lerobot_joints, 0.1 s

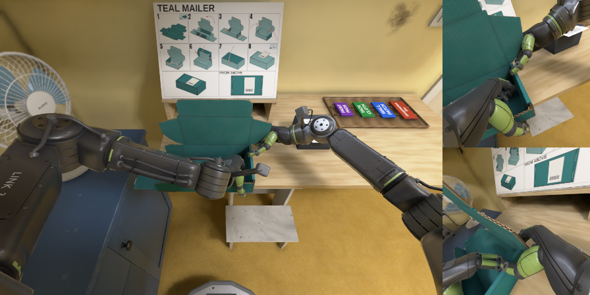R joints 48 40 -53 79 110 -53 10, 517 -87 924, -40 74 -53, 91 41 -12, 44, tips 30 19 124, 24 78 126, 6 78 125, -10 41 64, -21 39 58. L joints 80 18 -108 113 28 -68 120, 427 -65 883, 1 -34 -94, -100 1 -2, 68, tips 15 -4 124, 21 -88 126, 4 -87 125, -13 -83 121, -27 -85 109. Torso joints 444. Base. Head 0 49. Camera 100 -2 1410, 66 0 -75, 0 -100 0
{"right_j1.pos": 47.8, "right_j2.pos": 39.5, "right_j3.pos": -53.4, "right_j4.pos": 79.1, "right_j5.pos": 109.6, "right_j6.pos": -52.7, "right_j7.pos": 10.4, "right_grip.pos": 46, "right_thumb_x.pos": 29.7, "right_thumb_y.pos": 18.6, "right_thumb_z.pos": 123.6, "right_index_x.pos": 24.3, "right_index_y.pos": 77.5, "right_index_z.pos": 125.8, "right_middle_x.pos": 5.8, "right_middle_y.pos": 77.8, "right_middle_z.pos": 125.3, "right_ring_x.pos": -9.7, "right_ring_y.pos": 40.6, "right_ring_z.pos": 64.0, "right_little_x.pos": -21.5, "right_little_y.pos": 39.2, "right_little_z.pos": 57.9, "left_j1.pos": 80.4, "left_j2.pos": 18.0, "left_j3.pos": -108.4, "left_j4.pos": 112.7, "left_j5.pos": 28.3, "left_j6.pos": -67.6, "left_j7.pos": 119.8, "left_grip.pos": 71, "left_thumb_x.pos": 15.4, "left_thumb_y.pos": -4.1, "left_thumb_z.pos": 124.0, "left_index_x.pos": 21.1, "left_index_y.pos": -88.0, "left_index_z.pos": 125.7, "left_middle_x.pos": 4.0, "left_middle_y.pos": -87.1, "left_middle_z.pos": 125.4, "left_ring_x.pos": -12.7, "left_ring_y.pos": -82.7, "left_ring_z.pos": 121.2, "left_little_x.pos": -27.5, "left_little_y.pos": -84.7, "left_little_z.pos": 109.2, "t1.pos": 443.6, "forward.pos": 0.0, "left.pos": 0.0, "turn_left.pos": 0.0, "pan.pos": 0.1, "tilt.pos": 48.7}

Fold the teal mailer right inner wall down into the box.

{"right_j1.pos": 47.2, "right_j2.pos": 39.3, "right_j3.pos": -54.2, "right_j4.pos": 79.5, "right_j5.pos": 108.5, "right_j6.pos": -52.1, "right_j7.pos": 10.3, "right_grip.pos": 45, "right_thumb_x.pos": 15.3, "right_thumb_y.pos": 18.1, "right_thumb_z.pos": 124.3, "right_index_x.pos": 23.8, "right_index_y.pos": 74.9, "right_index_z.pos": 125.5, "right_middle_x.pos": 5.8, "right_middle_y.pos": 77.9, "right_middle_z.pos": 125.1, "right_ring_x.pos": -9.8, "right_ring_y.pos": 40.7, "right_ring_z.pos": 63.5, "right_little_x.pos": -21.3, "right_little_y.pos": 39.2, "right_little_z.pos": 58.0, "left_j1.pos": 80.3, "left_j2.pos": 18.0, "left_j3.pos": -108.5, "left_j4.pos": 112.5, "left_j5.pos": 28.3, "left_j6.pos": -67.2, "left_j7.pos": 119.7, "left_grip.pos": 70, "left_thumb_x.pos": 14.9, "left_thumb_y.pos": -6.1, "left_thumb_z.pos": 124.3, "left_index_x.pos": 21.5, "left_index_y.pos": -88.2, "left_index_z.pos": 125.7, "left_middle_x.pos": 3.9, "left_middle_y.pos": -86.4, "left_middle_z.pos": 125.7, "left_ring_x.pos": -12.7, "left_ring_y.pos": -82.6, "left_ring_z.pos": 121.4, "left_little_x.pos": -28.0, "left_little_y.pos": -85.2, "left_little_z.pos": 108.8, "t1.pos": 443.2, "forward.pos": 0.1, "left.pos": 0.1, "turn_left.pos": 0.0, "pan.pos": 0.1, "tilt.pos": 48.7}
